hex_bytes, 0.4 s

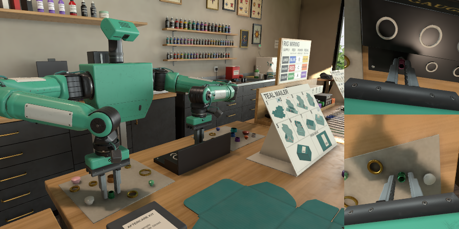R -183 367 591, 0 100 1, -77 0 -64, 29. L 108 356 935, 0 100 0, -77 0 -64, 13. Base. Camera 1250, 0 24 97, 100 2 0

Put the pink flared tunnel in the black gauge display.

800800800800800800EB180580480E800800800BEE800800800
